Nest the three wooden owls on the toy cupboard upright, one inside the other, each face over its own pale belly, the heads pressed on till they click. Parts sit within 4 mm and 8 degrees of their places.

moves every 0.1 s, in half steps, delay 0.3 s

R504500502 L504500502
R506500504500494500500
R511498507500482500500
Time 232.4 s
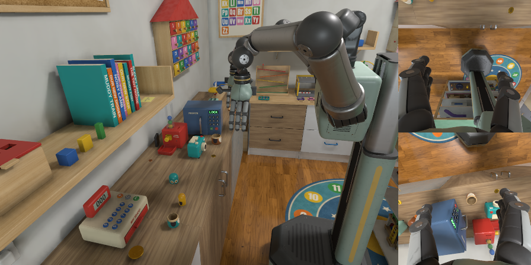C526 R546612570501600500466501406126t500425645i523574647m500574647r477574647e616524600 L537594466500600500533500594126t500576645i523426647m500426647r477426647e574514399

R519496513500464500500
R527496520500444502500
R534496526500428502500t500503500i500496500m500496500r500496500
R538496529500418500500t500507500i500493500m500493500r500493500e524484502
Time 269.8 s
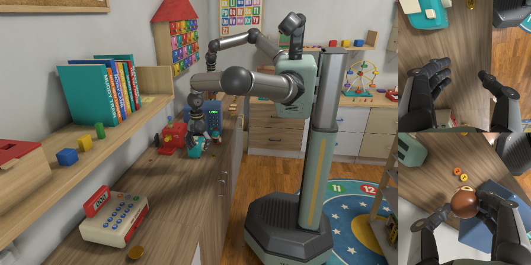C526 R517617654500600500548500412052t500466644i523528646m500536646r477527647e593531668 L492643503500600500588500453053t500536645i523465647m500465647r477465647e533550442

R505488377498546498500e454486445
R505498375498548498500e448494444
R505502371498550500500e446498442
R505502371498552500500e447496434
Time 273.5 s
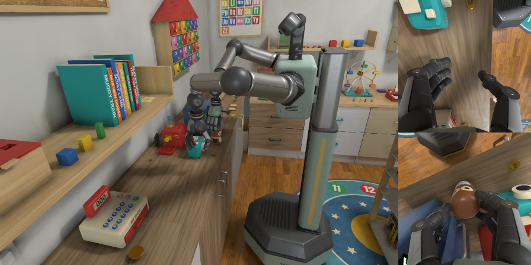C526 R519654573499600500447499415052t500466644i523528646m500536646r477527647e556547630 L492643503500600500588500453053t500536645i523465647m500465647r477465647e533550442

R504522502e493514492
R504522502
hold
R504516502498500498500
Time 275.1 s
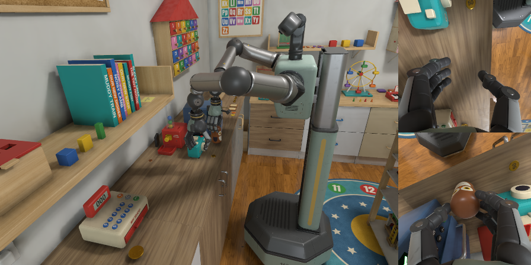C526 R518652572499600499447499415052t500466644i523528646m500536646r477527647e557546630 L492643503500600500588500453053t500536645i523465647m500465647r477465647e533550442

R504510500
R504512502
R504512502
hold
R504504500t500524494i500487497m500486498r500487497
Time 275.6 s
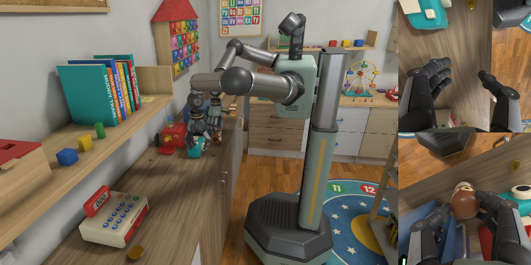C526 R519654572499600499447499415052t500466644i523528646m500536646r477527647e556547629 L492643503500600500588500453053t500536645i523465647m500465647r477465647e533550442

Rt500508498i500496499m500495499r500496499
R504502502t500499500i500501500m500501500r500501500
R504502502
Ri500501500m500501500r500501500
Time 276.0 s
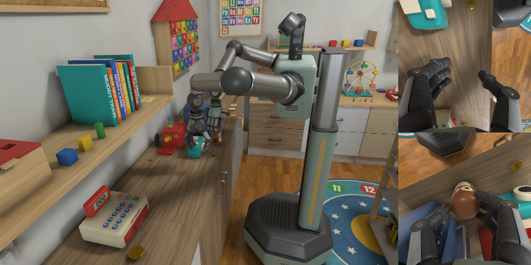C526 R519655572499600499447499415052t500466644i523528646m500536646r477527647e556547629 L492643503500600500588500453053t500536645i523465647m500465647r477465647e533550442

Rt500499500m500501500r500501500
Rt500498500i500503500m500503500r500503500
R502494500t500493500i500509500m500507500r500509500
R502486500t500489500i500516500m500509500r500517499
R504470502t500488501i500517500m500511500r500517500
R508458501t500488501i500513500m500510500r500514500
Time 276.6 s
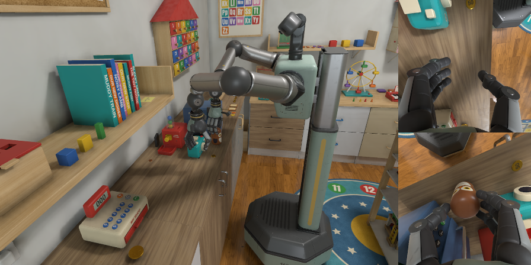C526 R519655573499600499447499415059t500463644i523531646m500539647r477530647e556547629 L492643503500600500588500453053t500536645i523465647m500465647r477465647e533550442

R516448497t500493500
R526446494m500502500e514470499
R541444491i500501500r500501500
R555448488m500498500
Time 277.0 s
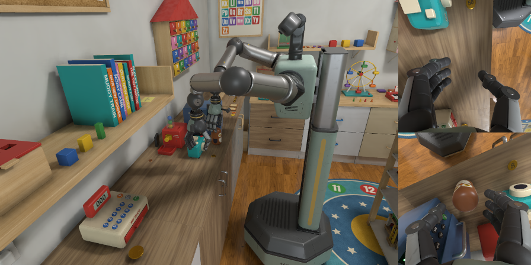C526 R519648572499600499447499415083t500450645i523548647m500551647r477548647e559542631 L492643503500600500588500453053t500536645i523465647m500465647r477465647e533550442

R559452488
R555460490m500498500
R543470491
R530482494
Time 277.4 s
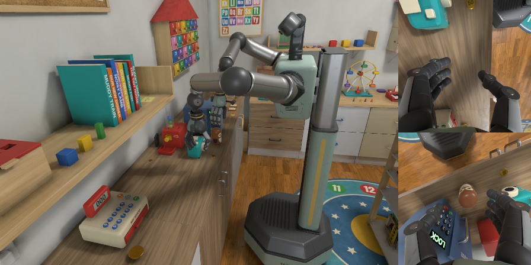C526 R527637570499600499447499415085t500449645i523550647m500552647r477550647e562536632 L492643503500600500588500453053t500536645i523465647m500465647r477465647e533550442

hold
R506498500
hold
hold
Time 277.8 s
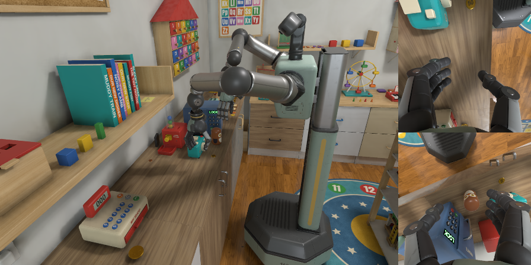C526 R536630568499600499447499415084t500448645i523550647m500550647r477550647e566532634 L492643503500600500588500453053t500536645i523465647m500465647r477465647e533551442

hold
hold
hold
hold
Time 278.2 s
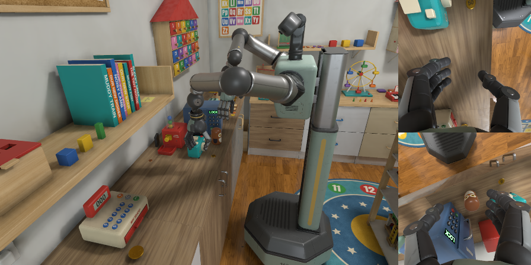C526 R536629568499600499447499415084t500448645i523550647m500550647r477550647e566532634 L492643503500600500588500453053t500536645i523465647m500465647r477465647e533550442

hold
hold
hold
hold
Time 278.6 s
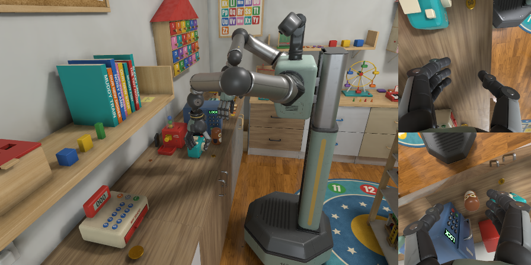C526 R536629568499600499447499415084t500448645i523550647m500550647r477550647e566532634 L492643503500600500588500453053t500536645i523465647m500465647r477465647e533550442

done
